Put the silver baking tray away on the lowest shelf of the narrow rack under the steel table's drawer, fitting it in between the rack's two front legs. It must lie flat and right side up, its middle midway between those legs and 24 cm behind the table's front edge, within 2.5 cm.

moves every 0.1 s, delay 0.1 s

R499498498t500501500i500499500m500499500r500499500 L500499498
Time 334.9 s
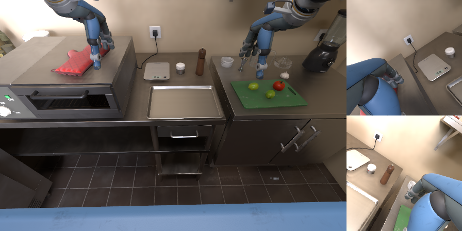C547 R587583405500600500497500600154t526483696i537667699m507668700r478668694e594448285 L427577410500600500503500400153t526517696i537333698m507332700r478331694e425449285

R500499498500501501500t500509502i500491501m500491500r500491500 L503496499501501500500
R500501498501503502500t500511502i500488501m500488500r500488500 L508493500502502500500
R500506497502507505500t500516501i500486500m500488500r500488500 L519488501505505501500
R500512495503512508500i500488500m500488500r500488500 L532483502507507501500
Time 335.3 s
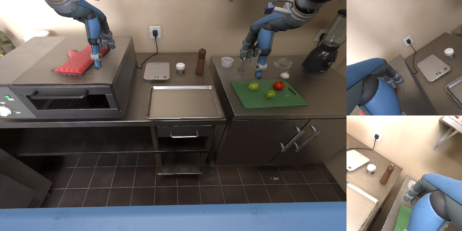C547 R587583405499600500498500600138t527493698i537656700m507658700r478658694e594448285 L429576410500600501502501400153t526517696i537333698m507332700r478331694e425449285

R500517492504518512500t500509499i500495500m500489500r500490500 L546484502510510502500
R501522490505522514500i500496500m500495500r500495500 L558489502511513502500
R501524489506524516500t500501500i500498500m499500500r500497500 L564503500511514501500
R500526489506525516500t500505501i500495500m500499500 L566517498510515500500
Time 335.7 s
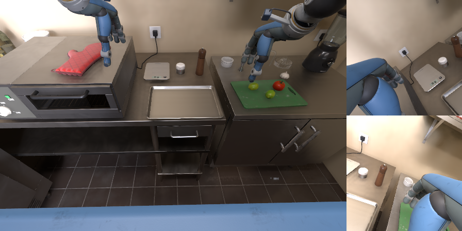C547 R586590403485599507520496598117t527504698i537646700m507647700r478647694e594449287 L445572413498599513489512401153t526517696i537333698m507332700r478331694e430447282

R500526488506526517500t500501500i500499500m500498500 L563533495509514499500
R499526487505526517500 L558545492507513498500
R499525485505526517500 L553554490506512497500
R499525484504526517500 L549558487504511497500
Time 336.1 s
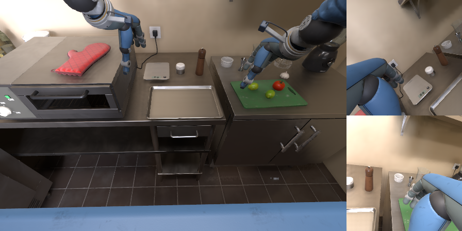C547 R585598401471593520548496588114t527505698i537645700m507646700r478646694e595451290 L463583412500598522475521405153t526517696i537333698m507332700r478331694e433451288

R499524483504526517500 L546561485503511497500
R498525482504525517500 L543563484502511497500
R499524482505525516500 L542565483501511497500
R499524481505525517500 L539566483501511497500
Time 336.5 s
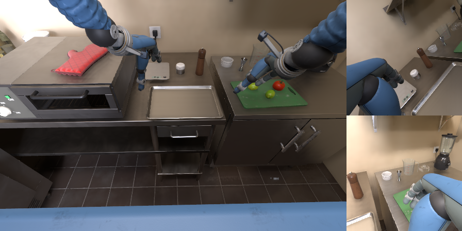C547 R585604397463587533568502573114t527505698i537645700m507646700r478646694e598454293 L476600409504597525466524409153t526517696i537333698m507332700r478331694e435457297

R498523481504524516500 L535563483501510497500
R498521482504522515500 L528560484501509498500
R498517485503518512500 L520549487501507498500
R498512489502513509500 L513538491501506499500
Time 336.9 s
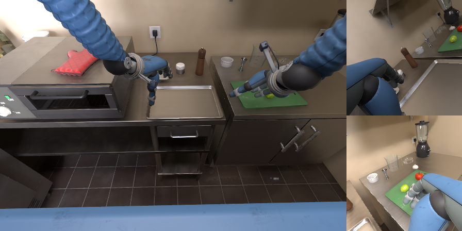C547 R584611392460578548584511553114t527505698i537645700m507646700r478646694e603459298 L487619405508596525457526413153t526517696i537333698m507332700r478331694e436469309

R498507492501508506500 L506523495
L502512497
hold
hold
